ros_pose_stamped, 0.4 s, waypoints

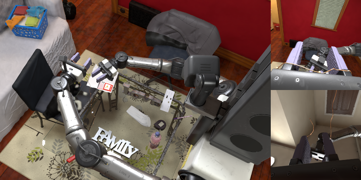R 655 -158 1370, 34 94 2, -93 33 -14, 30. L 684 -119 1545, -1 -100 0, -100 1 4, 54. Base. Camera 191 420 2482, 19 -47 -86, -88 -46 6
right_pose: {position: {x: 0.6549, y: -0.1579, z: 1.3695}, orientation: {x: -0.443, y: 0.543, z: 0.370, w: 0.610}}
right_gripper: {position: 0.0300}
left_pose: {position: {x: 0.6841, y: -0.1190, z: 1.5453}, orientation: {x: 0.509, y: -0.493, z: 0.488, w: 0.511}}
left_gripper: {position: 0.0540}
base: {forward: 0.0000, left: 0.0000, turn_left: 0.000}

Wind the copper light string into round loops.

right_pose: {position: {x: 0.6564, y: -0.1632, z: 1.3684}, orientation: {x: -0.405, y: 0.578, z: 0.407, w: 0.580}}
left_pose: {position: {x: 0.6849, y: -0.1505, z: 1.5442}, orientation: {x: 0.501, y: -0.501, z: 0.495, w: 0.502}}
base: {forward: 0.0000, left: 0.0001, turn_left: 0.000}
